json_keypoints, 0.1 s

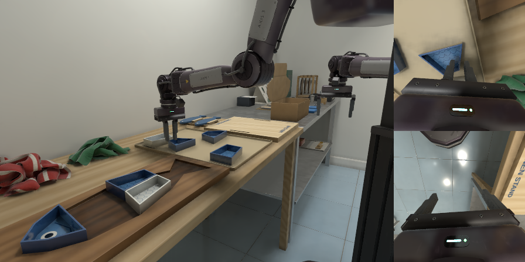R 392 -246 109, 0 0 -100, 68 73 0, 110. L 450 461 54, 0 0 -100, -25 97 0, 22. Base. Camera -477 589 314, 94 -24 -25, -25 -97 -3
{"right": {"points": [392.5, -245.7, 228.8, 347.8, -292.9, 108.8, 436.8, -198.1, 108.9]}, "left": {"points": [450.4, 461.8, 174.3, 445.0, 481.9, 54.2, 455.7, 440.9, 54.4]}, "base": [0.0, 0.0, 0.000]}

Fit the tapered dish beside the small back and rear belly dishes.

{"right": {"points": [392.3, -245.8, 229.0, 347.6, -292.9, 108.9, 436.7, -198.1, 109.0]}, "left": {"points": [450.1, 462.6, 156.2, 444.8, 482.8, 36.2, 455.5, 441.8, 36.3]}}
